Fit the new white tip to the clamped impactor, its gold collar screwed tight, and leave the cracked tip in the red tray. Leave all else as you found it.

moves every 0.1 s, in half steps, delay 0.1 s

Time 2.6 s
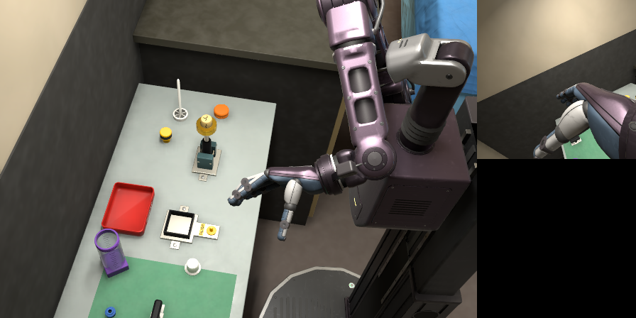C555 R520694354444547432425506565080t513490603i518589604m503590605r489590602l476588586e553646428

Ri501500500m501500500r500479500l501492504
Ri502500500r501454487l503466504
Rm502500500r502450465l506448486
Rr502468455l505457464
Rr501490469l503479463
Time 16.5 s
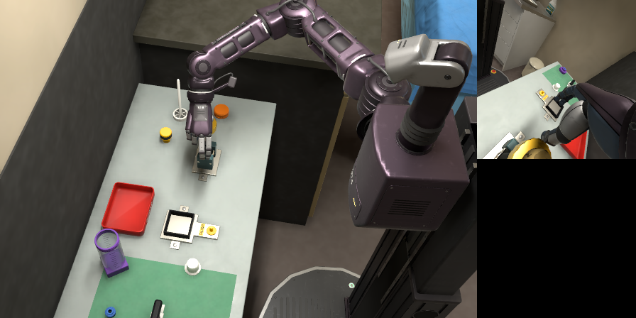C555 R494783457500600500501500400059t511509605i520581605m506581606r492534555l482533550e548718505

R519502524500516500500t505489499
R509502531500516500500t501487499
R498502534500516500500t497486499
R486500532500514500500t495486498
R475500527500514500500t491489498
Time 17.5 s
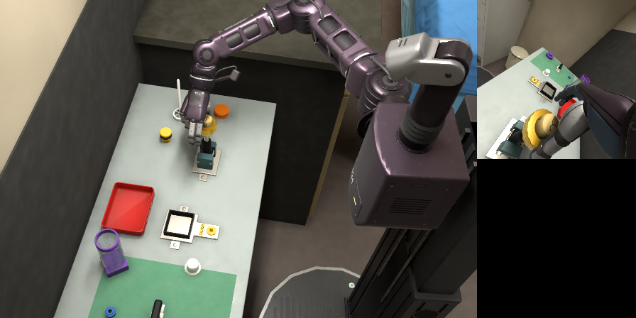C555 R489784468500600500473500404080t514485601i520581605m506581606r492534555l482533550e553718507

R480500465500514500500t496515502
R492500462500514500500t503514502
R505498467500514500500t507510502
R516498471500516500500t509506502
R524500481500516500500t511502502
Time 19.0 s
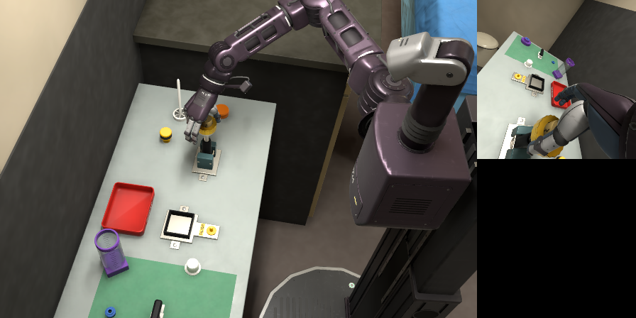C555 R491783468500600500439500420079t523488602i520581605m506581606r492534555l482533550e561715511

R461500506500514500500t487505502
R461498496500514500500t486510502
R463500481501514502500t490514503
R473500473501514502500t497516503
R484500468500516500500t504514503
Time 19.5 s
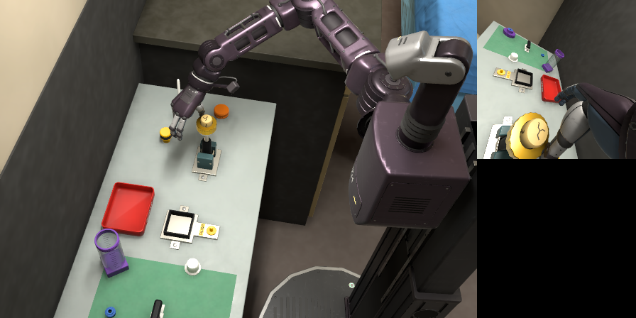C555 R482783469500600500430500428076t502491602i520581605m506581606r492534555l482533550e555714508

R497500469500516500500t508511503
R509500470500516500500t511507502
R523502477500516500500t512502502
R529500483500516500500t513497501
R532502494499516498500t512493500
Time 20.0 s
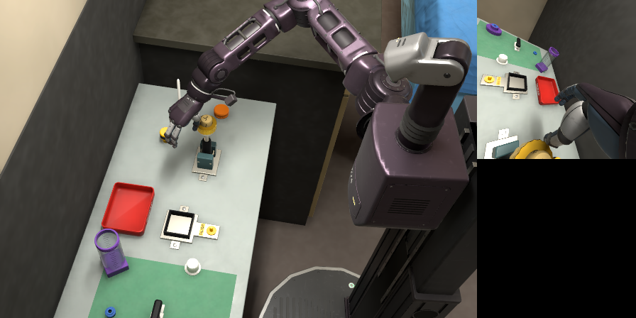C555 R482783462500600500422500438058t508510605i520581605m506581606r492534555l482533550e553712507

R534504507500516500500t509489499
R532504518500514500500t504486499
R526502528500514500500t499484499
R515502535500514500500t495485498
R505502537500514500500t493487498
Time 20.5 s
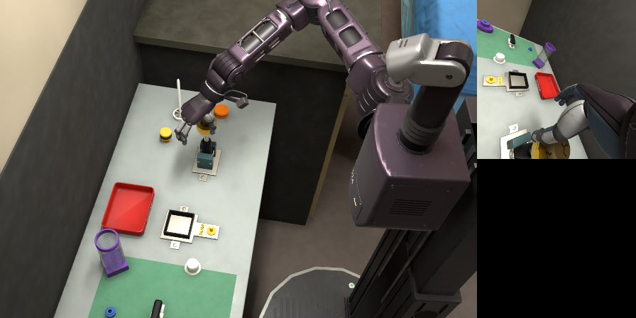C555 R489783465500600500414500449068t525500605i520581605m506581606r492534555l482533550e559712510

R493502534500510500500t491493499
R487500525t490500500
R488500516t490505501
R495502509t489509502
R511502504t493510502
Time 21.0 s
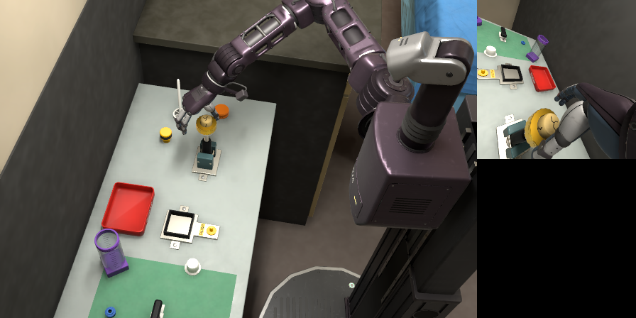C555 R488783473500600500411500454080t513488602i520581605m506581606r492534555l482533550e563713511

R524504500t497511502
R530506500t500510501
R528504499t502507501
R517502499t504501501
Rt504498501
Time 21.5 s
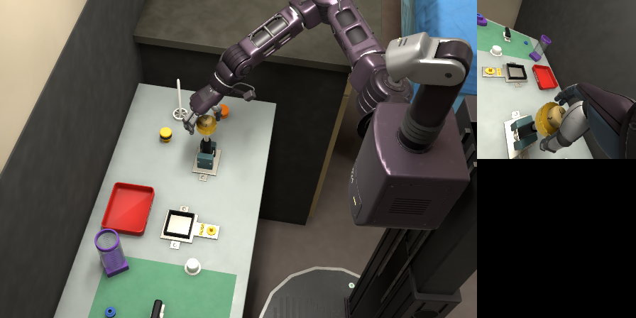C555 R493784473500600500411500453068t508500604i520581605m506581606r492534555l482533550e568714513

Rt503497500
hold
hold
Rt500504500i500493501m500496500
hold
Rt500504500i500494500m500496500
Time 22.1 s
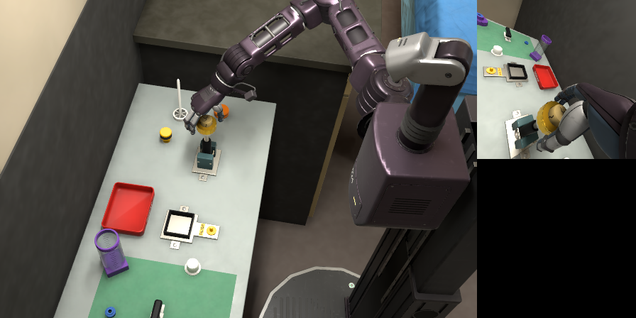C555 R494784474500600500411500454068t512499605i520579605m506580606r492534555l482533550e568714513

Rt500504500i500496500m500495500
Rt500504500i500496500m500495500
Rt500504500i500495500m500495500
Rt500504500i500496500m500495500
Rt500504500i500496500m500495500
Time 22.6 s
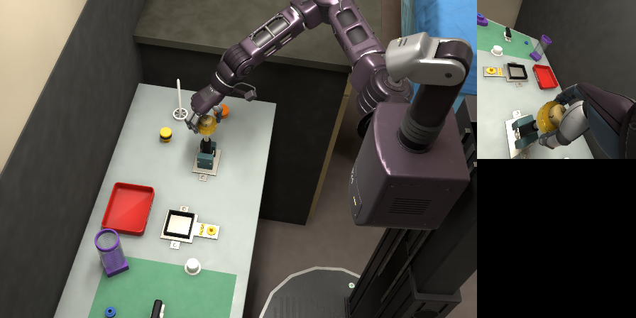C555 R494784474500600500411500454053t512505605i520570606m506572606r492534555l482533550e568714513

Rt500499500i500501500m500495500
Rt501500500i500499500m500499500
Rt501515499i499492499m500493498r499500499l500500499
Rt502532494i499484498m499485496r500500497l500500498
Rt503543487i498478496m499479493
Ri498479495l501500498
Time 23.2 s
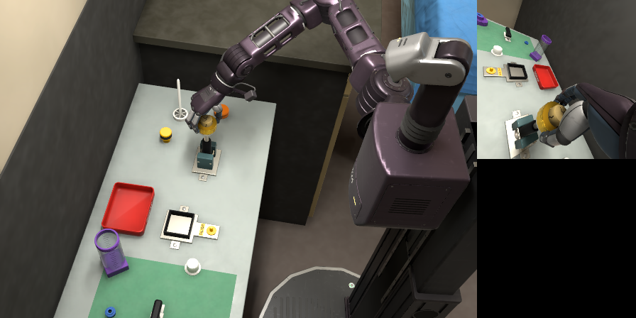C555 R494784474500600500411500454047t513508605i520568605m505568605r492534554l482533549e568714513

R501498497502490499500t504543485i498476494m500477492r500500498l501501498
R503498497502468499500r500500498e496504500
R501498497502444499500r500500498l500500498
R501496497500426500500r500500498l500500498
R501494497498422501500
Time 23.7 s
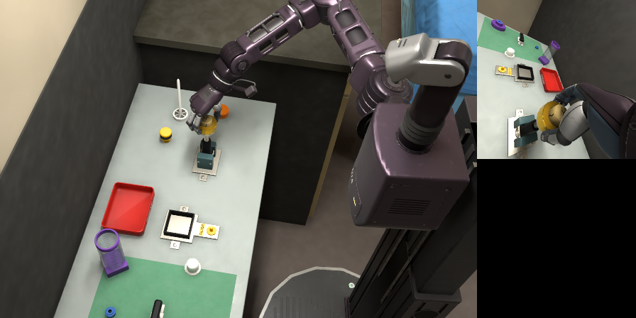C555 R494784474501600501419501441045t512509605i521567605m505568605r492534551l483534546e567715513

R502494495498432501500r499500498l500500498
R502494495498450501500e478514490
R501496497499474503500
Rr500501499l500501499
Rt504537489i497480495m499480494
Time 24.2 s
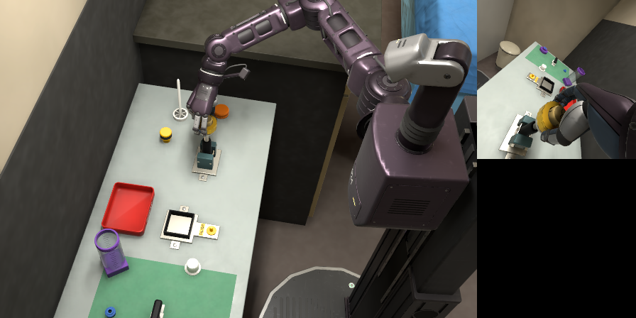C555 R494784473500600499462500407045t512509605i521567605m505568605r491534548l482533544e561718511

R503498497t503531493i497482497m500483496r500501499
Rr500501499l500501500
R501496497i497483497
R502476499502500499500
R501454497
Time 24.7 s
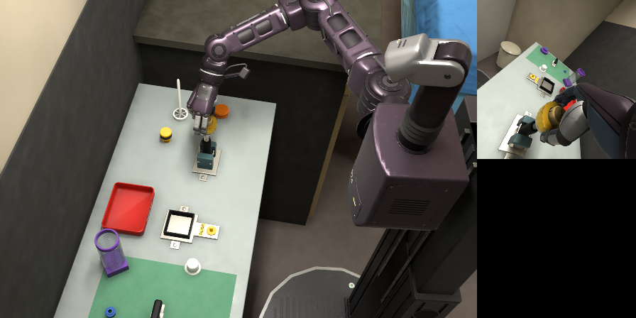C555 R494783473500600500462499407046t512508605i521567606m506567605r492535547l482535543e561717511

R507442490500502500500t504533492r500501500
R516446477500504500500t504536491i498482496m499482495
R534472454500506500500t504539488i498479495m499480494
R550506430500510500500t503543486i498477495m499478493
R555542423500512500500t503544484i498477494
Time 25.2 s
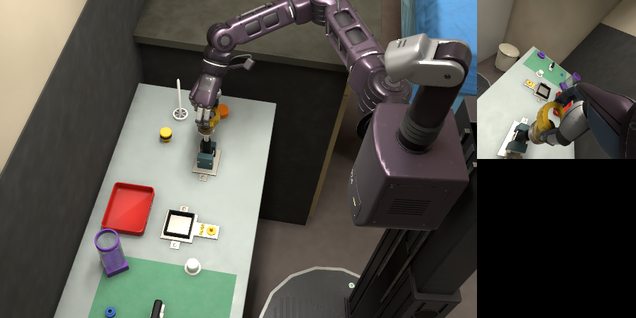C555 R497773469500600500460500408046t514508605i520567605m505567605r492536547l482535543e565715512

R550568430500514500500
R539588445499514498500t503544485
R528600459499516498500e477520493
R521606473500516500500e468524488
R516610477501514502500
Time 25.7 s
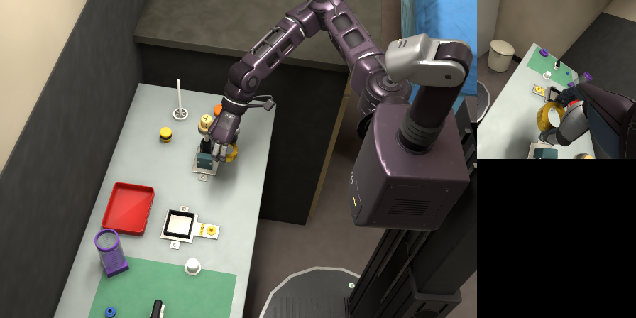C555 R508790454501600500449501414045t514509605i520567605m504567605r492536547l482535543e565719512

R512604484500510500500
R510592487500508500500
R508580492
R504572494
R501554497
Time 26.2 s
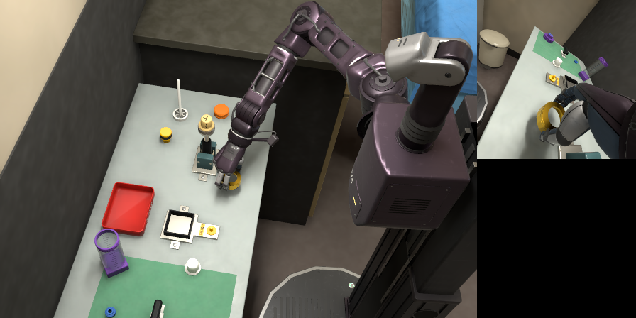C555 R511816450501600500442501419045t513509605i520567605m504567605r492536547l482535543e557729508

R501536497
R502518499t502544485
hold
R500500500
hold
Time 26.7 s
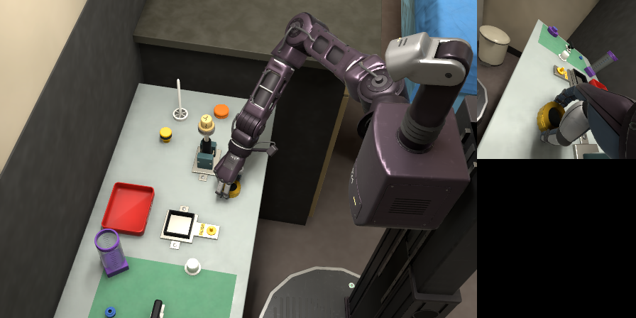C555 R511824450500600500442500419045t512509605i520567605m504567605r492536547l482535543e555734505

hold
Rt502526495i499487498m501487497
Rt500502500i500499500m500499500
Rt500498500i500502500m500502500
Rt500497500i500504500m499504500
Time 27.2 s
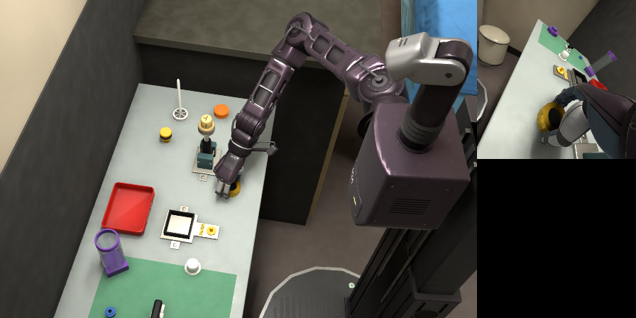C555 R511824450500600500442500419048t511506604i520567605m504567605r492536547l482535543e555734505

Rt501492499i500509500m500509500r500500501l500500501
Ri500510500m501512500
Rt501497500i499505500m501512500r500498505l500498504
Rt501502501i499500500m501509500r500499503l500499503
R501488497r500497504l501499504
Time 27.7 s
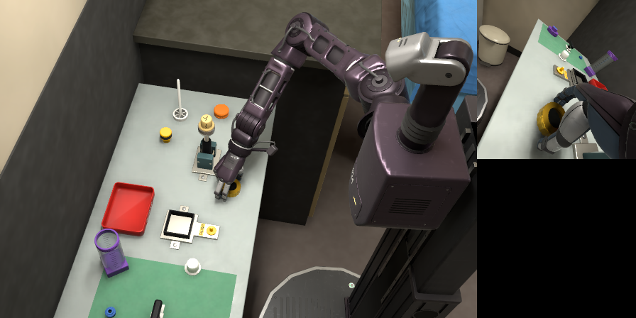C555 R511824450500600500442500419067t512499604i520577606m505580605r492535550l482534546e555734505

R501460497t500503500i500499500m501502499r500498503l501499503
R503434501497504499500m501495500
R510422507492510497500m500493500
R515414515489516494500r500501501l500500501
R523404523483524492500m500496500
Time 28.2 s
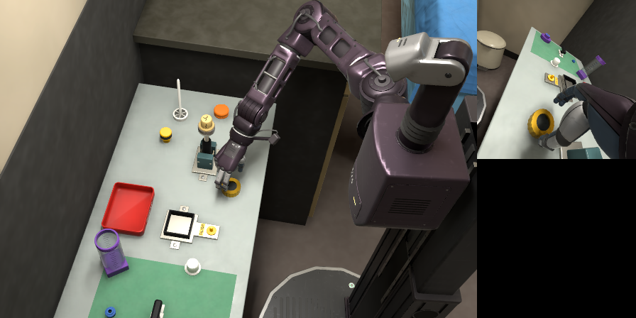C555 R512811452502600497438499421061t513503604i520576606m506578605r492533554l482533549e559728509

R527396527480528489500m500498500
R527394527477530488500r500501501
R526398528477530488500
R522404530479530487500
R517412534479530487500
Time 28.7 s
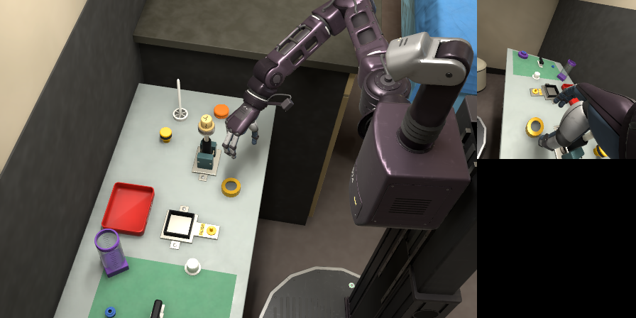C555 R519785459507597478420493440060t512503604i520576606m506576605r492534555l482533550e582718515

R511424539477530488500e574500493
R499434551477530488500
R483446571479530487500
R467462583479530487500
R451484581477530488500
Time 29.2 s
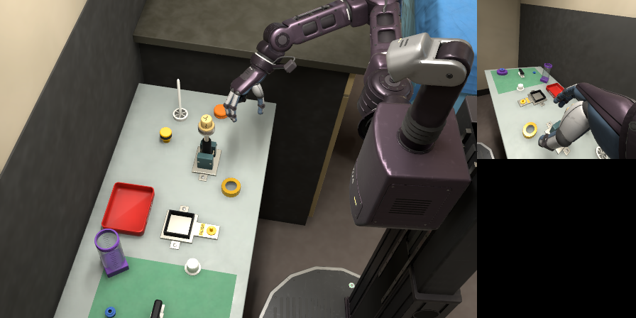C555 R519767472509590458407493465060t512503604i520576606m506575605r492534556l482533550e599718515

R432504563477530488500
R414516538479532487500
R409526512482530488500
R418534488485526491500
R441540471489518494500
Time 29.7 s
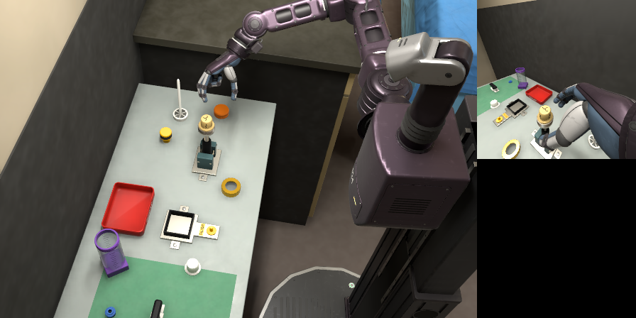C555 R500770483505580440400499491060t512503604i520576606m506575605r492534556l482533550e586717515

R471548458
R490548458500504500500
R501536467
R504522479
R503510488
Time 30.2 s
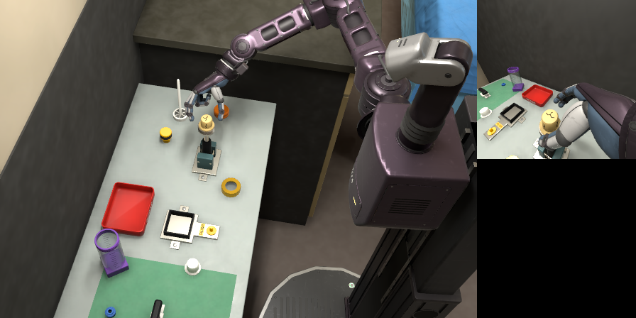C555 R494780475502577437400500497060t512503604i520576606m506575605r492534556l482533550e576719514

hold
hold
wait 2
Rt500506500i500496500m500495500
hold
Rt500506500i500496500m500495500
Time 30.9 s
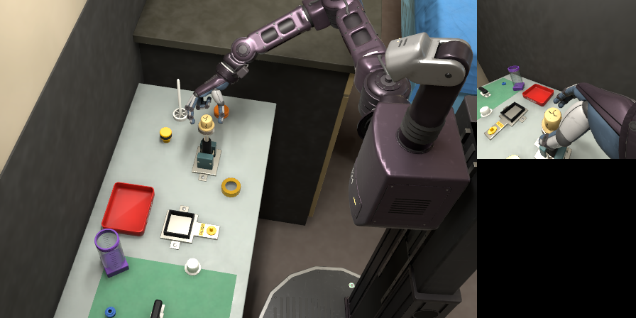C555 R494781474502578437400500497055t512505604i520574606m505573605r492534556l482533550e575719514

Rt500505500i500496500m500495500
Rt500505500i500496500m500495500
Rt500505500i500495500m500495500
Rt500504500i500495500m500495500
Rt500504500i500495500m500495500
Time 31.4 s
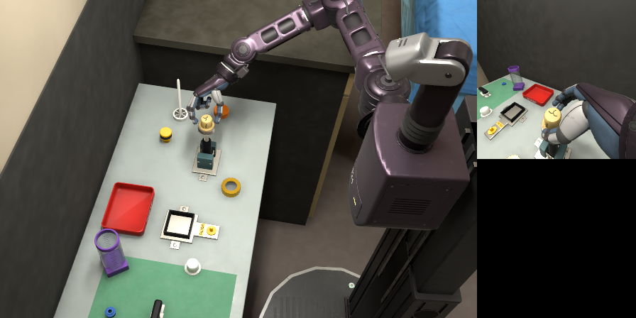C555 R494781474502578437400500497040t513513604i520567606m505565605r492534556l482533550e575719514

Rt500504500i500495500m500495500
Ri500495500m500495500
Rt500504500i500494500m500495500
Rt500504500i500494500m500495500
Rt500504500i500494500m500495500
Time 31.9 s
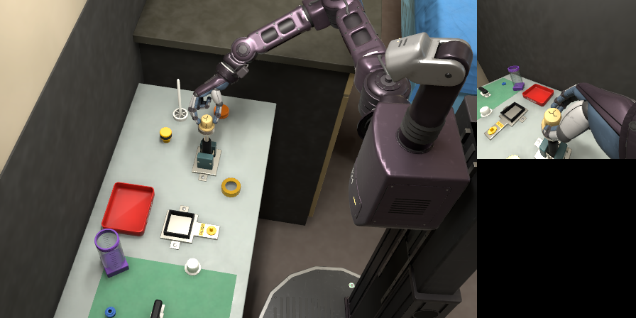C555 R494781474502578437400500497028t513518604i520559606m505558605r492534556l482533550e575719514

Rt500499500i500494500m500500499
R501500497t500506499i500497499m500497499
R501500497t501513497i499495498m500494498r500500498l500500498
R501498497t501514497i499495498
R499482498i499494498r500500497l501500498
R495464494t501513497i499493498m499493498l501501498
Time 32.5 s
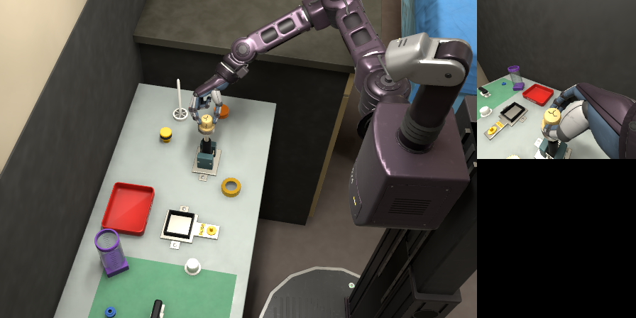C555 R494781474502578437400500497025t513519604i520556605m506557605r492534554l482533549e575719514

R479466477500508500500r500500498e489486500
R460480459500516500500r500500498l500500498e465484496
R447498449500520500500
R444510448500520500500r500500498l500500498
R448512453500520500500t501515496i499493498r500500498e435484481
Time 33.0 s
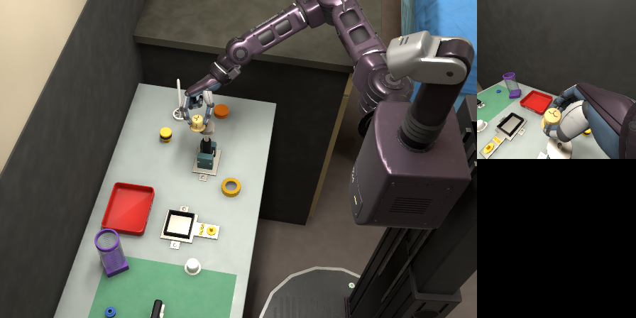C555 R487776468497578437400500506024t513519604i520556605m505556605r492534551l482533546e569716513

R458510460500518500500t501517496i499492498m500492497r499500498l500501498e446490482
R469508464500516500500t502518495i499491497m500491496r499501498
R473508468500516500500
R473508473500518500500m500491497l500501499
R466512469501520502500t501519495i499491498r500501499
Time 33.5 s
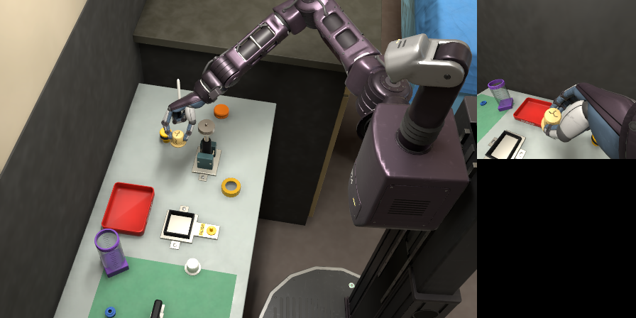C555 R476778458488578438402501520023t513519604i520555605m505556605r491535548l482534543e557716509

R448520451501526502500
R431528434501534502500
R428534431500540500500
R432540436500540500500
R438550440501538502500
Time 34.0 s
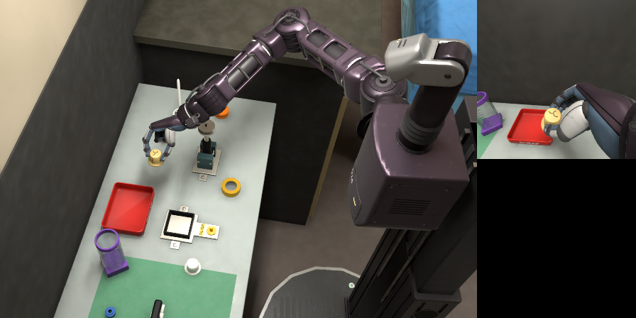C555 R464783447475578442408500540023t512520604i520556605m505556605r491535547l482535543e545730501

R441562441501536502500
R444576444501534502500
R452580451500530500500
R464574463500526500500e470550417
R479556477501520502500
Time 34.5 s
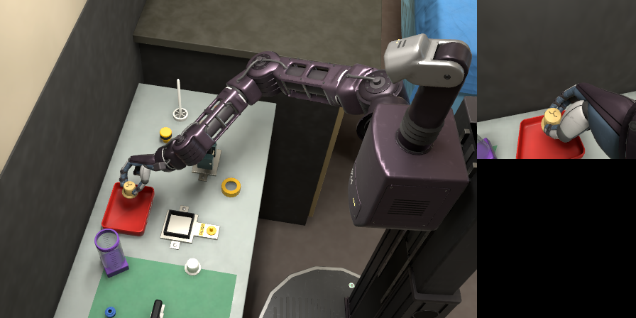C555 R446801432457577453427501568023t512520604i520556605m505556605r491535547l482535543e530747480

R491530489503512501500
hold
hold
hold
hold
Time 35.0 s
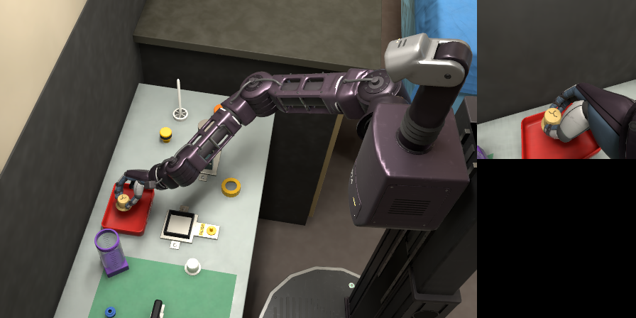C555 R443809429453577458434500575023t512520604i520556605m505556605r491535547l482535543e528752471

R503518497
R504540498
R502550499
R502546499
R502534499
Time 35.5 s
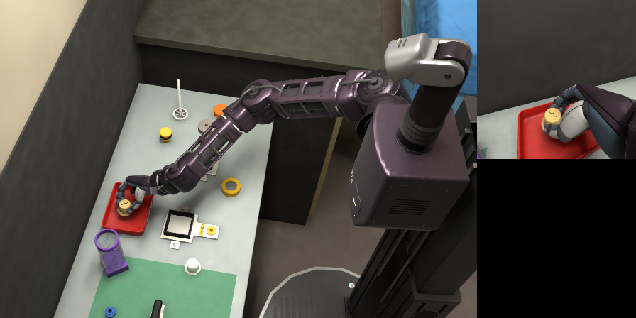C555 R443816429453578458433500575023t512520604i520556605m505556605r491535547l482535543e529755468

R504524498
R504514498
hold
hold
Rt502514497i499493498m500493498
Rt501505499i500498499m500498499
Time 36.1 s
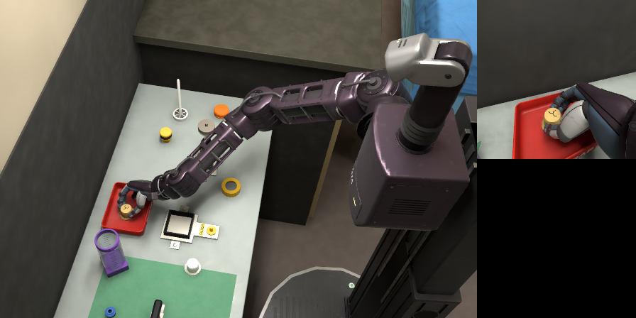C555 R443821430453578458434500575024t513520604i520556605m505556605r491535547l482535543e529758465

Rt500499500i500501500m500501500
Rt499497500i500503500m500503500
Rt499495500i500505500m500505500
Rt499489500i500513500m500513500r500500501l500499503
R501498497t500493500i500510500m500510500r500499505
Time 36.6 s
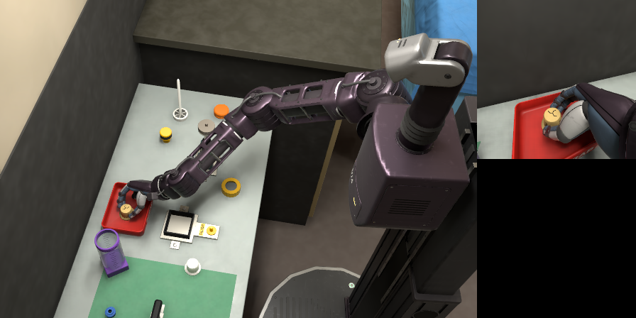C555 R443821430453578458434500575030t513516604i520559605m505559605r491535547l482535543e529758465

Rt500497500m500506500r500500504l500498505
Rr500499502l500500503
Rr500500502l500500502
R501494497l500500501
R501470497l500500501e494480516
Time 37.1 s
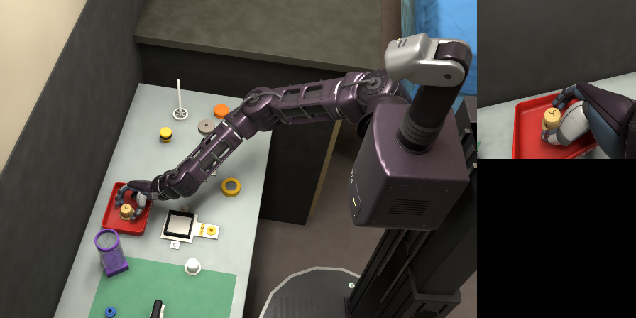C555 R443821430453578458434500575046t512510605i520569605m506569605r492534552l481534548e529758465

R505444498500498500500r500500502e495466533
R534442498500494500500l501500501e509468555
R566454497502490499500
R594474495502486499500r500500501
R609490489502482499500
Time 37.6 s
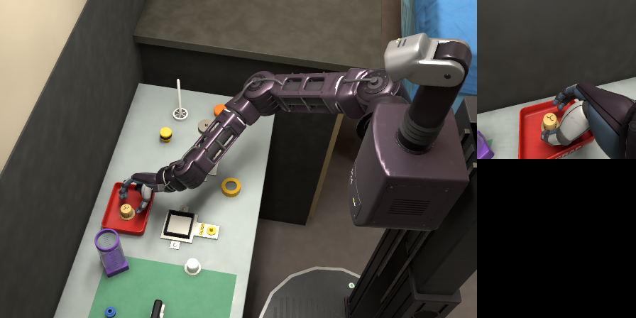C555 R447812429454578457432500573046t512510605i520569605m506569605r492535554l482533549e531753475

R611498475502480499500r500499501l500499501e544502550
R608500458502480499500e534504533
R598500439501480497500e521510513
R589500425501478497500e512518497
R580500414501478497500e500524480
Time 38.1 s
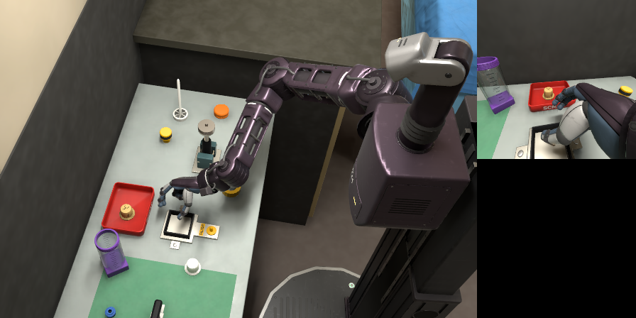C555 R476809422462579452420499561046t512510605i520569605m506569605r492534555l482532550e540754485

R570500412500482500500e495526469
R554500424500486500500
R539500439500488500500
R522502466
hold
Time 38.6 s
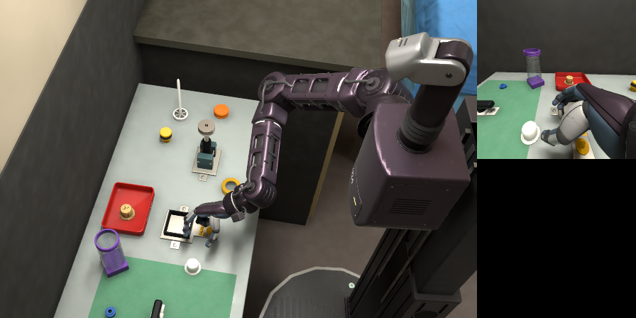C555 R492809403470580447412500548046t512510605i520569605m506569605r492534555l482532550e540760479

R501498497
hold
hold
R493520484
R484540470
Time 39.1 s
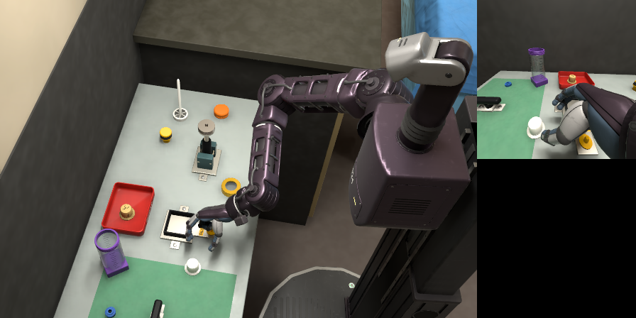C555 R493810401471579447412500547046t512510605i520569605m506569605r492534555l482532550e540760478

R481550462502500499500e488522457
R485546465
R488536473
R491526480
R495512489
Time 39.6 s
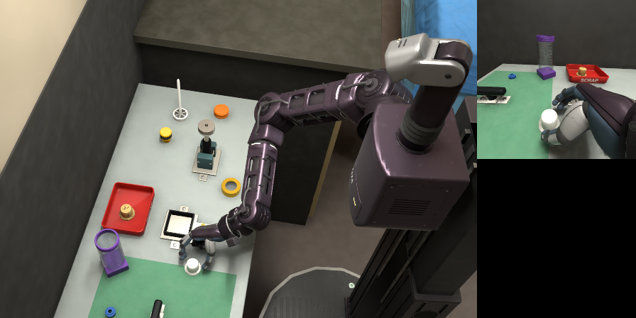C555 R489821393471580447412500547046t512510605i520569605m506569605r492534555l482532550e538766468

hold
R501500497
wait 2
Rt500505500i499495500m500495500
hold
Rt500505500i500495500m500495500
Rt500504500i500495500m500495500
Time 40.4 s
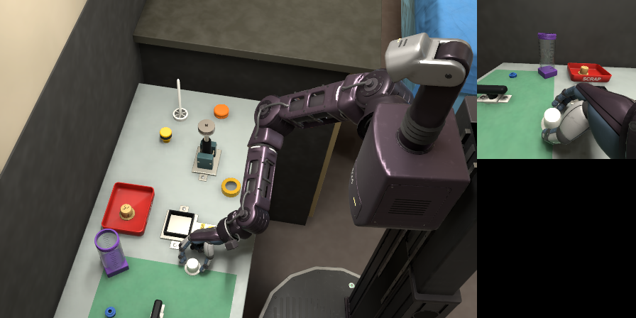C555 R489822392471580447412500547039t512513605i520565605m505566605r492534555l482532550e538767467

Rt500504500i500495500m500495500
Rt500504500i500494500m500495500
Rt500504500i500494500m500495500
Rt500505500i500494500m500495500
Rt500500499i500499500m500494500
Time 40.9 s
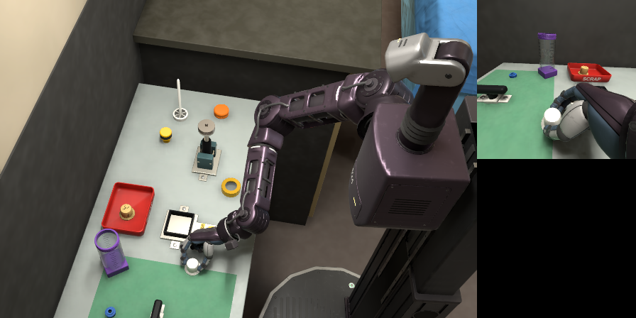C555 R489822392471580447412500547027t512518605i520558606m505559606r492534555l482532550e538767467

Rt501507499i500497499m500497499
Rt501515497i499494498m500495498r500500498l501500498
Rt502521494i499491497m499493496
R501486502r500500497
R502460504t502520494i499490497m499491496l501500498
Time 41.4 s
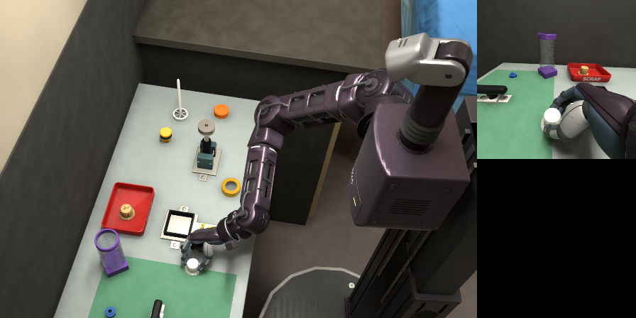C555 R489822393471580447412500547024t513520605i520556605m505557605r492534554l482532549e538767467

R503440521t501519495i498489497r500500498e491470535
R504436549500502500500r500500498l500500498e498460555
R507438574500506500500e511454574
R508438591500506500500t502519495r500500498l500500498e524448583
R507438595500506500500e534444586
